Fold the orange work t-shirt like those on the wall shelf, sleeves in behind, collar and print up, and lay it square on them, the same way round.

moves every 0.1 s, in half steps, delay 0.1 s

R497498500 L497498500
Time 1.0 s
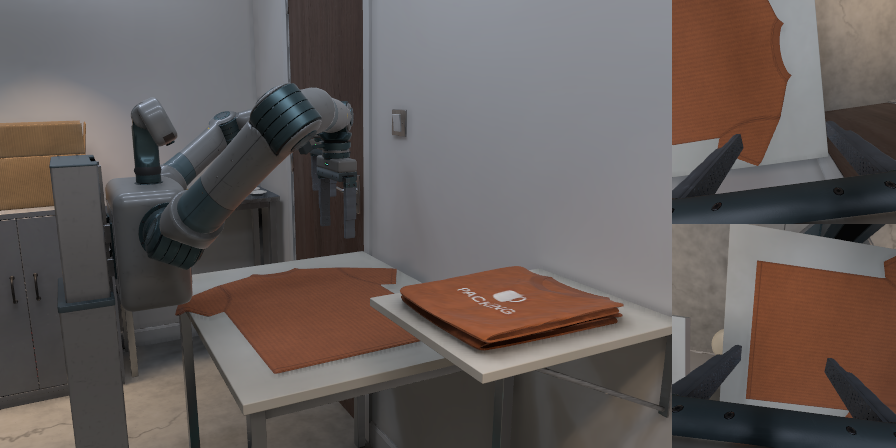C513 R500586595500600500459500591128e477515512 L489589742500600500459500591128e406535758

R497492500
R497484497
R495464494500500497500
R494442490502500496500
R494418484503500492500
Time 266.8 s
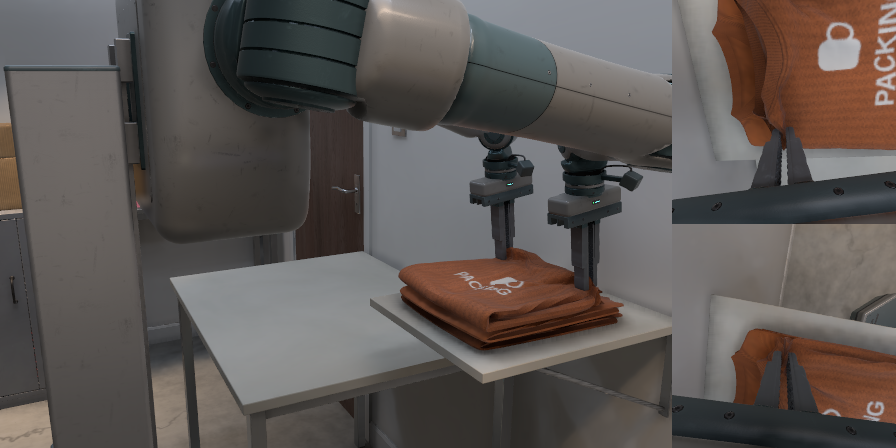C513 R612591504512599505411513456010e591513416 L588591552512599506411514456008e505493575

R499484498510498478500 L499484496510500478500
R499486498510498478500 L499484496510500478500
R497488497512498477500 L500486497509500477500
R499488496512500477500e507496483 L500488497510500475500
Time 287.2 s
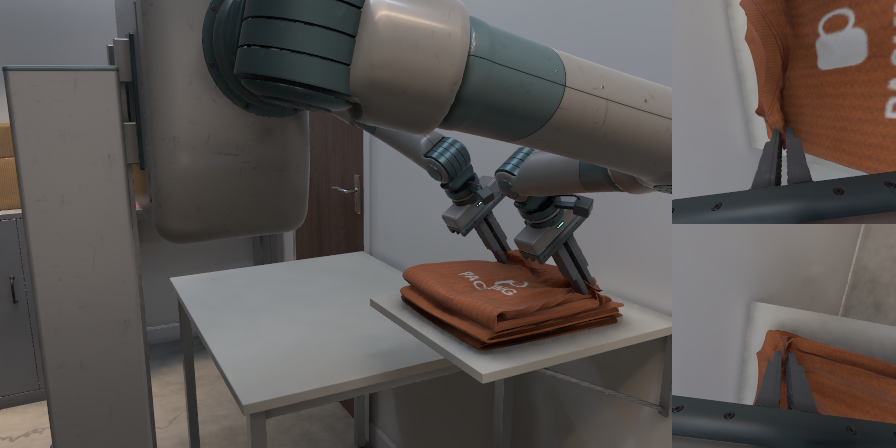C513 R612592505554581524428559464009e593517408 L589592552553581524428558463007e492501582

R503498497
L499500498
hold
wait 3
L500498497
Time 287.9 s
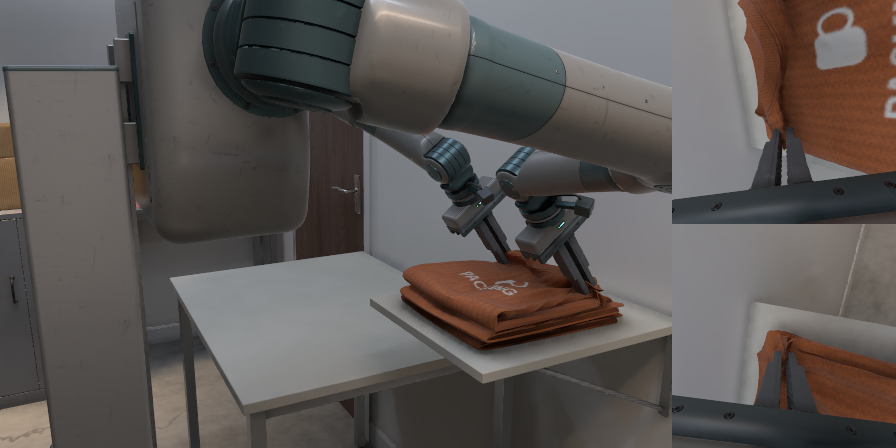C513 R612592505554581524428559464009e593517408 L589592552553581524428558463007e492501582

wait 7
R497500497501498502500
R495500497500498503500e501494502 L496496495500502503500
R492500494500498506500 L492498494498502504500
R488498492497500508500 L489498491497502508500
R485500492493500514500 L485500492495500512500
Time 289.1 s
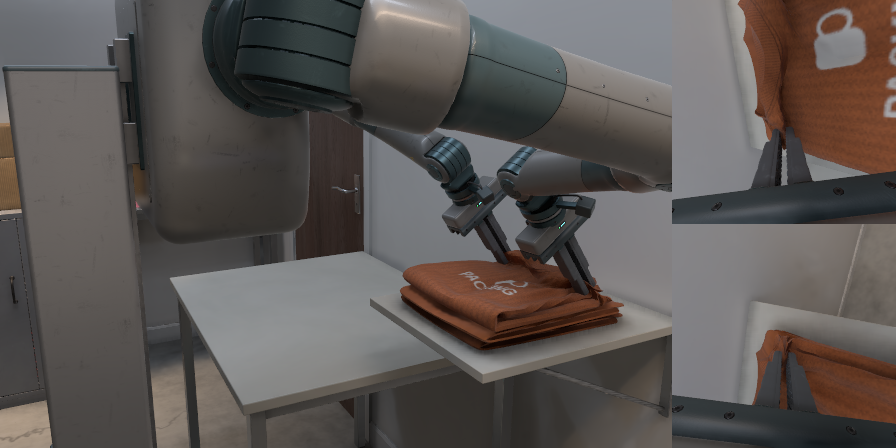C513 R612592505552582524427558463008e594517407 L589592552552582524427558464007e492500582

R482500492492500518500 L484500490493500517500
R484502490491500521500 L484500490491500521500
R484502490490500522500 L486500491490500522500
R488504492490500525500 L489500491490500525500
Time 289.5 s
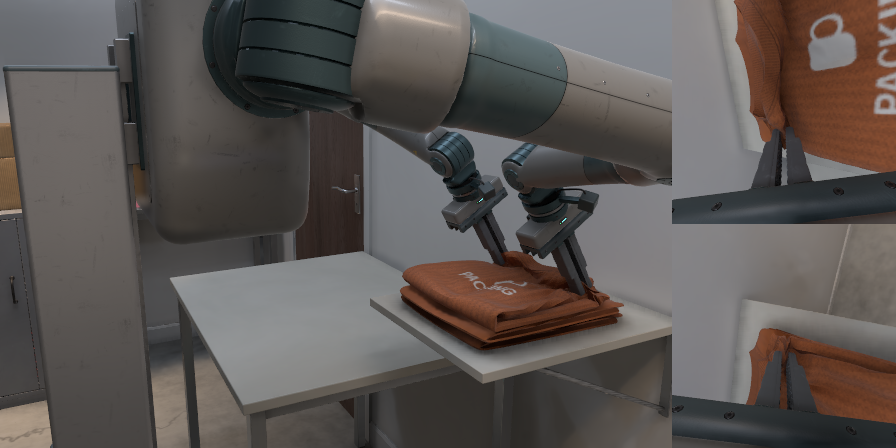C513 R610592504545587521423550461008e594515408 L587593551546586521423550462007e493498582

R489502494488500526500 L491502492488500526500
R492504494488500526500 L492504494490500528500
R492504494488500526500 L493504495490500528500e535484480
R493504495488500526500 L493504495488500526500e537488478
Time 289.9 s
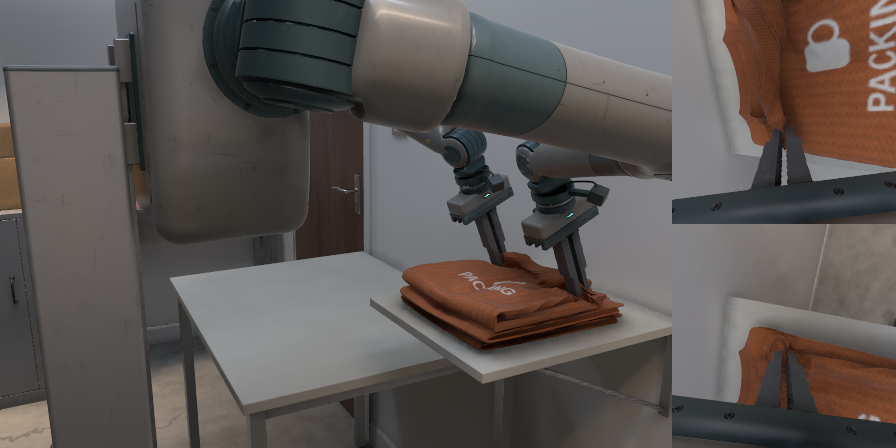C513 R608593503533593516417537459008e594514409 L585593550534593515417537459007e496495580

R495504497488500526500 L495504494488500526500
R496506495488500526500 L495504497487500527500
R496506495488500526500 L496504495487500527500
R496506495488500526500 L496504495488500526500
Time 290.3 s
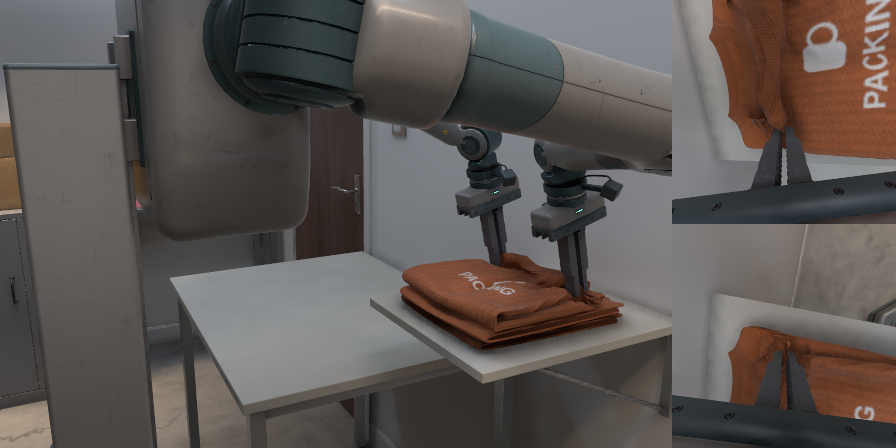C513 R608594503520597510413522457008e593513412 L585594550520598509412522457007e501493577

R496506495488500526500 L496506495490500525500
R498506494490500522500 L496506495491500523500
R498506494490500519500 L495506497493500519500
R496506495493500514500 L495504497495500515500
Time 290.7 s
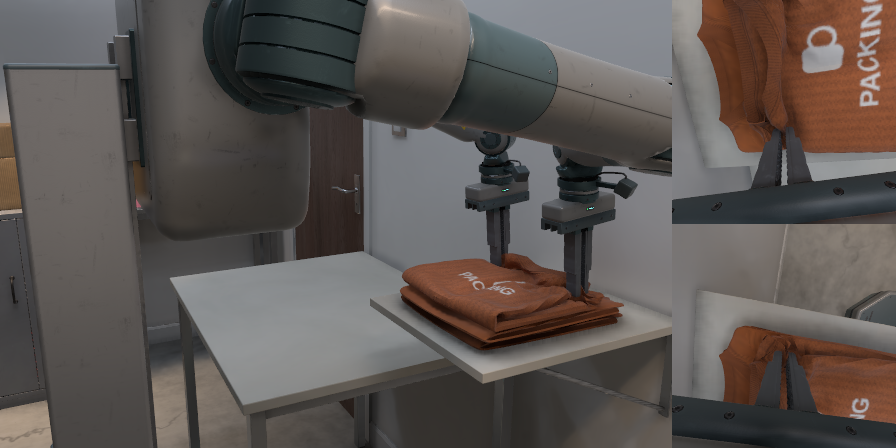C513 R608594503506600504411508456008e591514417 L585594550507600503410507456007e506493574

R498506494495500510500 L495504497
hold
hold
L496502498500500503500
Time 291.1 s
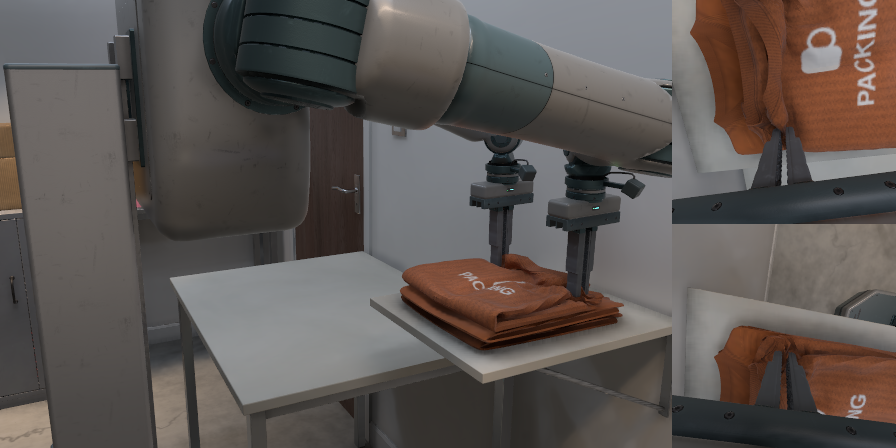C513 R608594503500600501410501456008e590514419 L585594550501600500410501456007e508494572

hold
hold
hold
hold
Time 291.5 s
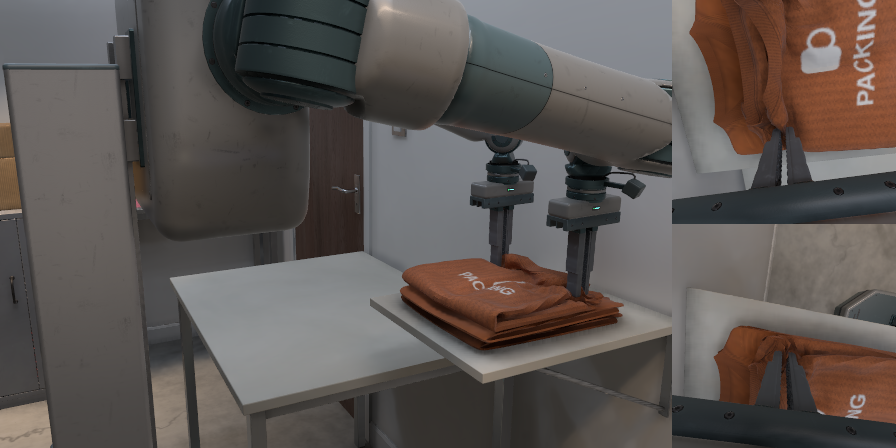C513 R608594503500600501410501455008e590514419 L585594550500600500410500456007e508495572

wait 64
R498504494
hold
R498502494 L496502498
L496500498
hold
R500502497 L499500498
R503502497 L503500500
R506502498 L504500502
R506502498 L507502502
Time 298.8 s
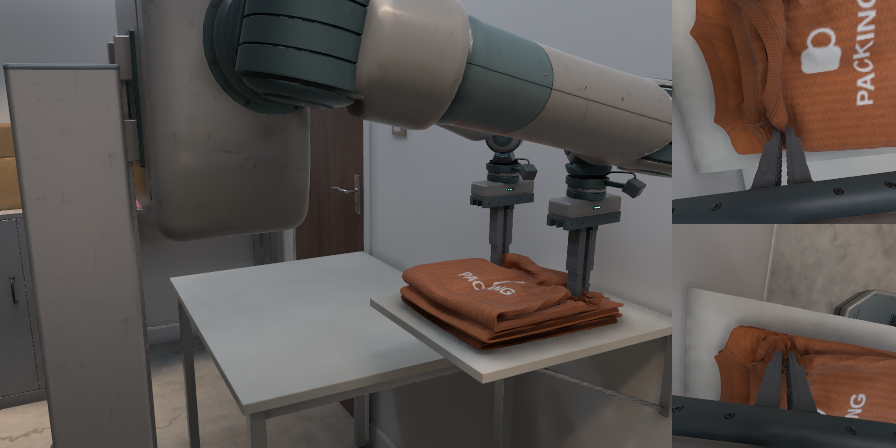C513 R608594503500600501410500455008e590514420 L585594550500600500410500456007e508494572

R507502499 L507502502
R507502499 L507500502
R510502499 L505500503
R510502499 L507500505
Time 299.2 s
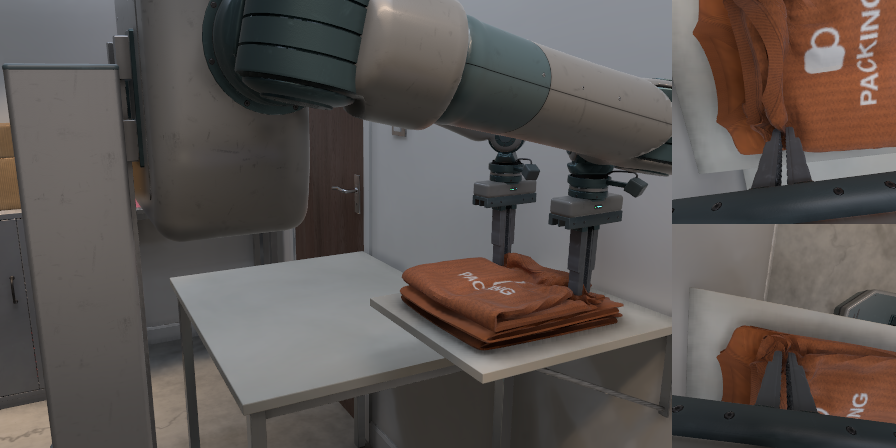C513 R609594504499600501410500455008e589514421 L586594550500600500410500456007e509495571

R510502499 L507502505
R509500498 L507500502
R510500496 L507500502
R509502498499500498500 L507498502
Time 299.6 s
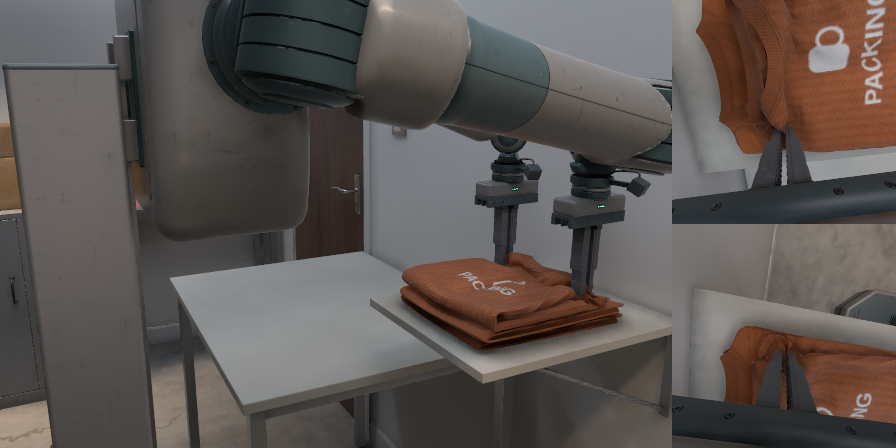C513 R610594505499600501410500455008e589514422 L587594551500600500410500456007e510495571

hold
hold
R502502496
L500500497
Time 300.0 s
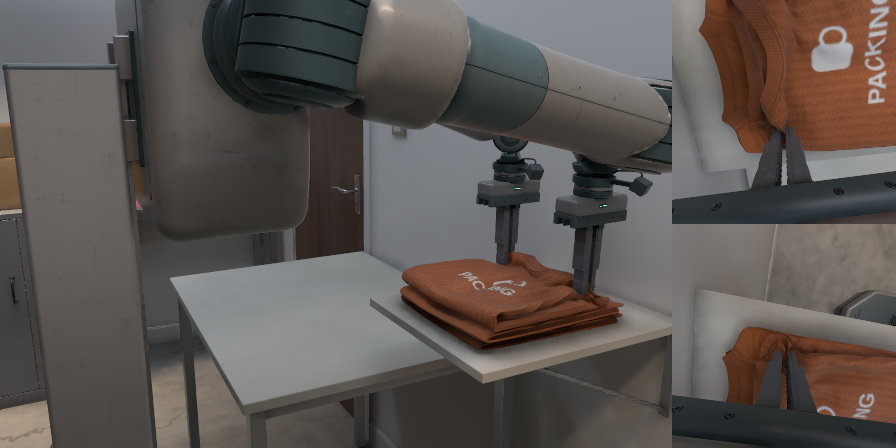C513 R611594505499600501411500455008e588514423 L588594552500600500410500456007e511495570

hold
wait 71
R500502494499500498510 L500498497502500499505
R503502495498500501504 L502498499500500500500
R505500496 L502498499500500503505
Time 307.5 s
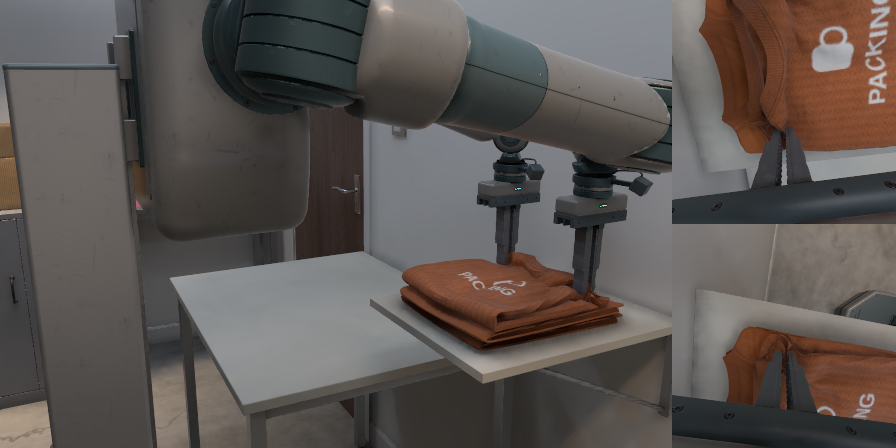C513 R611594505499600501411500455017e588514423 L588594552500600500410500456012e511496570

R506498500498500504505 L504498499498500504500
R507500499498500504511 L506500500497500505506
R508500501497500505500 L508498501497500505500
R508500501497500505507 L507498502497500505507
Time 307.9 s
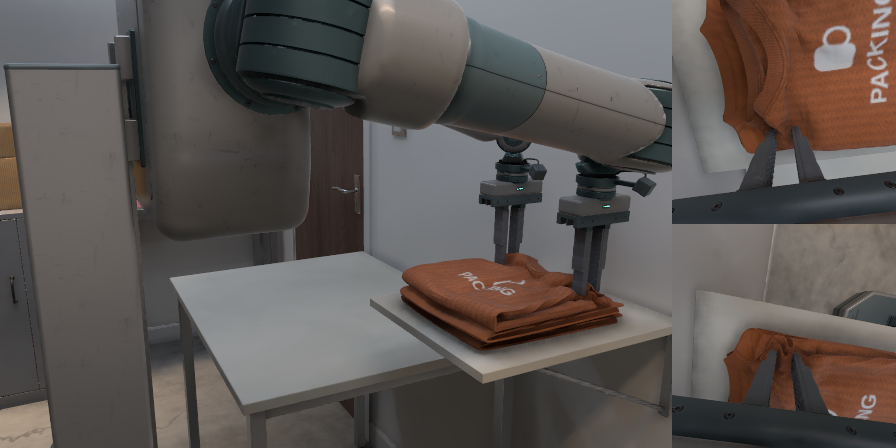C513 R612594505498600500411498455024e587514425 L589594552498600499410498456023e512496569

R507498502497500505500 L508498501500500506500
R507498502498500504506 L507500502500500506506
R506498500 L508500501498500504500
R506498500500500503506 L507498502500500503506
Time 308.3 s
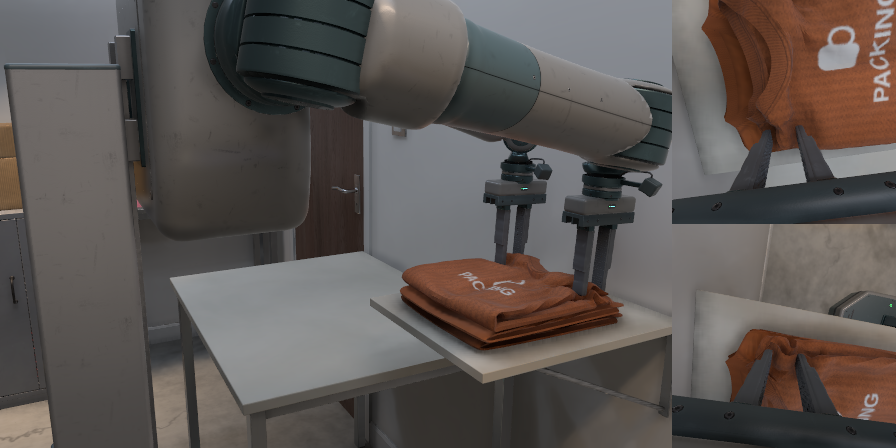C513 R614595506494600498411494455037e585514429 L591595553495600498410494456036e515497567

R507500499 L508498501
R508500501500500500507 L508498501500500500507
R508500501 L508500501
R507500502502500499506 L507500502500500500506
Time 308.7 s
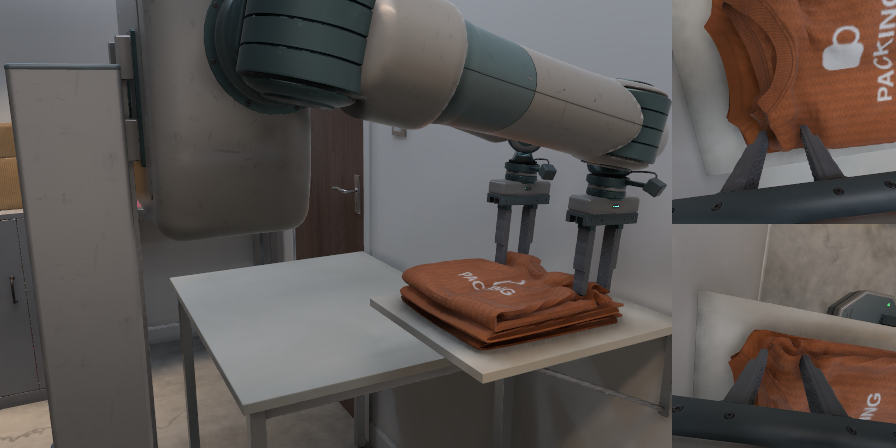C513 R615595506493600497411492456050e584514431 L592595553493600498410493456049e516498565

R506498500 L506500500
R507498499500500500506 L507500502502500499506
R507498499 L507500502
R507498499 L508502501
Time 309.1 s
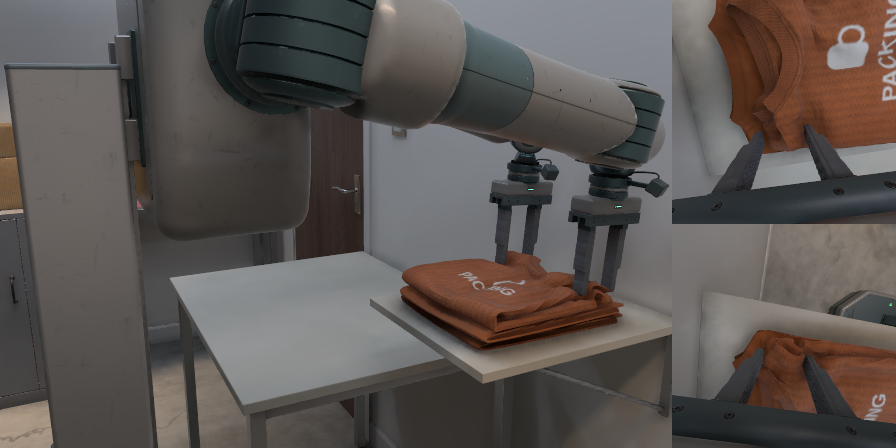C513 R617595507493600498411493455062e583514433 L594595554493600497410493456061e518499564

R504498499 L506502500500500500500
R502500499 L504502499
hold
R499502496
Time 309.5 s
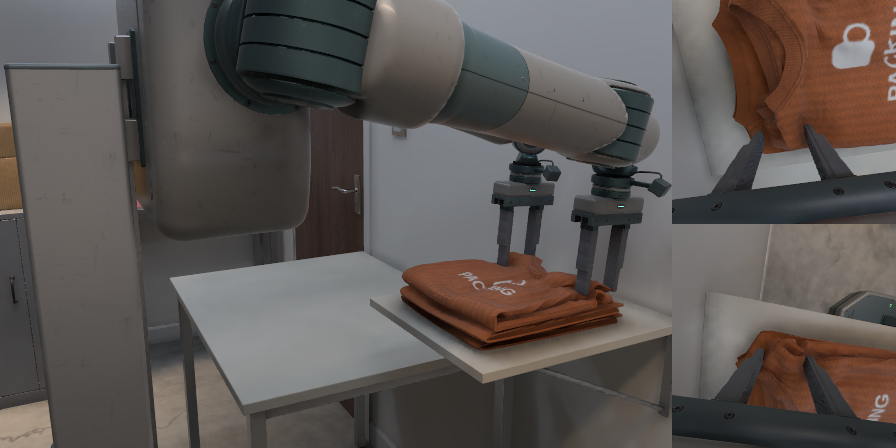C513 R618595508493600497411492455062e581513436 L595596555494600497410493456061e518500563

hold
hold
hold
hold
R498492494 L497494497
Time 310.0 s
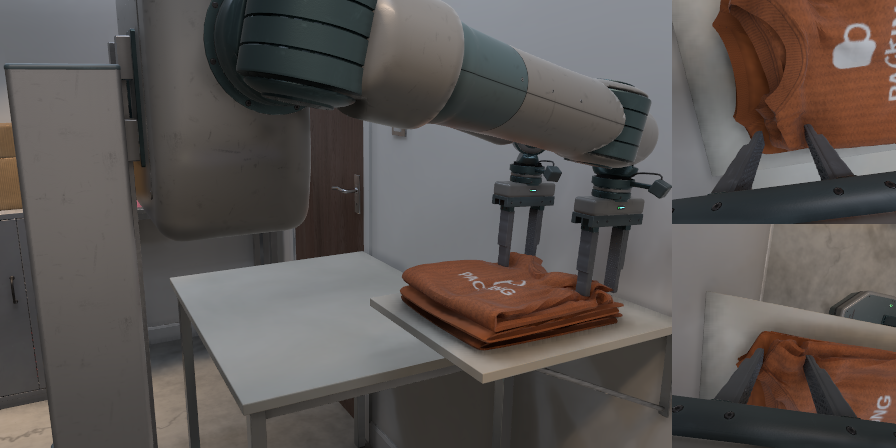C513 R618596508493600497411493455062e581514436 L595596555493600497410493456061e519500563

R498488494502500499500 L497488497
R498476494500500497500 L497478497500500497500
R496468495502500496500 L499470496502500496500
R496460495502500496500 L499462496
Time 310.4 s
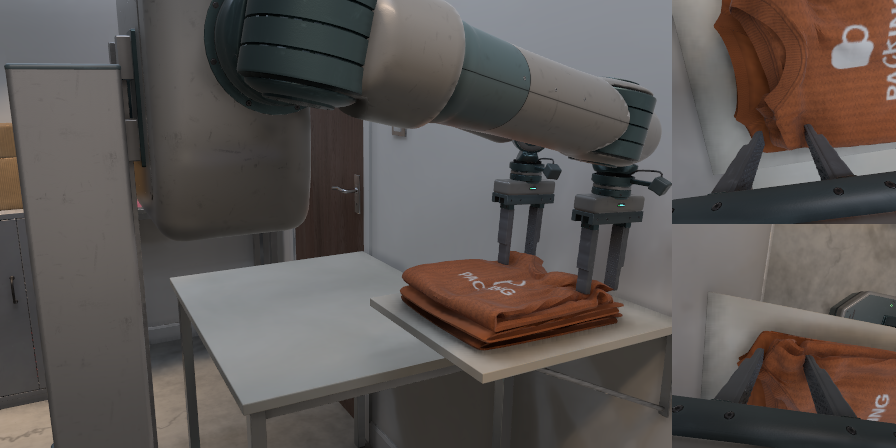C513 R619594508494600497411493455062e581513435 L595594555494600497410493456061e518499563

R496456495502502496500 L497458497502500496500
R496454495502502496500 L497454497502500496500
R498454494502502496500 L497454497502500496500
R493456495502502496500 L496456495502500496500
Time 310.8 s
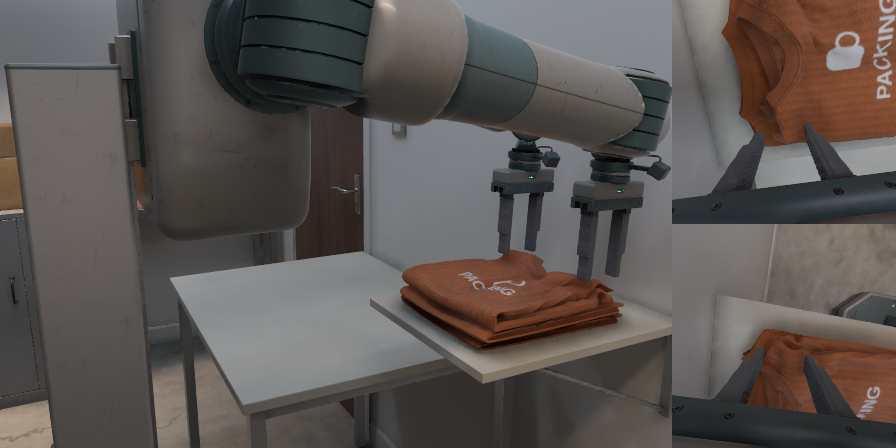C513 R618587508496600498410496456062e584510432 L595588555496600498410496456061e516495565

R491456492502502496500 L493456495502502496500
R486456491502502496500 L490456495
R485456489502504496500 L489456494502502496500
R481460487 L488456492502502496500
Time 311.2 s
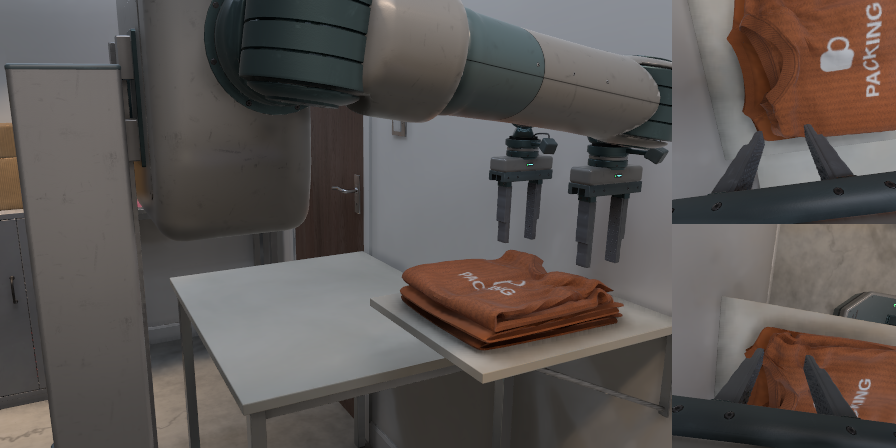C513 R617581507499600499410499457062e587507428 L594582554499600499410498457061e514491568

R481464487502504499500 L486460491
R482470489502502499500 L488468492502502499500
R486478493 L492476494
R492486494
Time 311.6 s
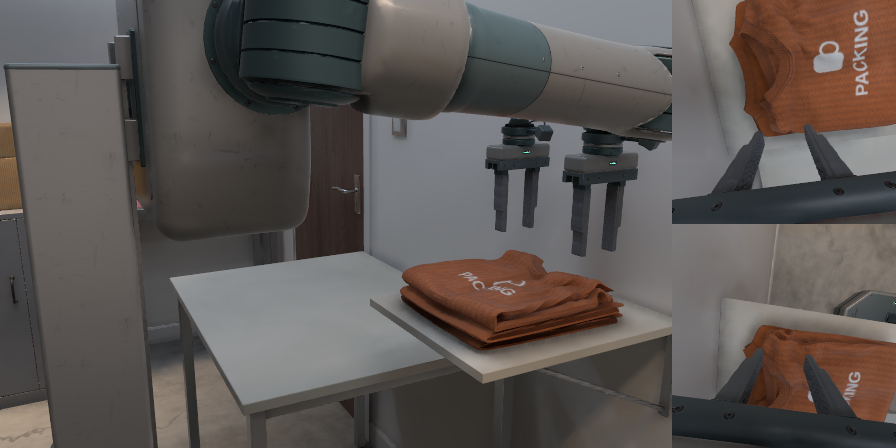C513 R615575506500600500409500459062e589505424 L593576554500600500409500458061e511487570

hold
hold
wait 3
L496496495
R496498495
